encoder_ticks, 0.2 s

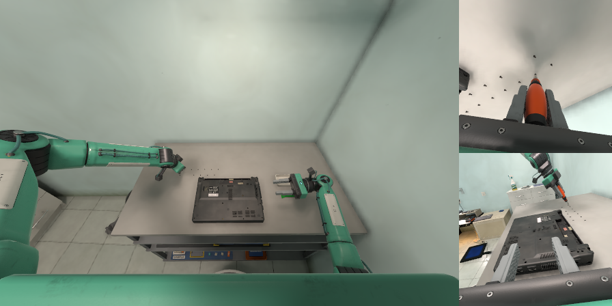R joints 10 18 6 79 -81 99 -90, 526 -228 119, 0 99 -12, 100 0 0, 50. L joints 86 41 -125 92 50 -41 37, 677 278 89, 47 0 -88, 57 76 31, 26. Torso joints 768. Base. Head 0 46. Camera 136 0 760, 69 0 -72, 0 -100 0
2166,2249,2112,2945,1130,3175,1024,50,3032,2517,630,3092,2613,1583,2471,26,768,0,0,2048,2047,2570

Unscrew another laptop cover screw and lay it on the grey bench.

2166,2248,2112,2942,1130,3175,1021,50,3026,2519,632,3094,2605,1582,2479,0,769,0,0,2048,2047,2570
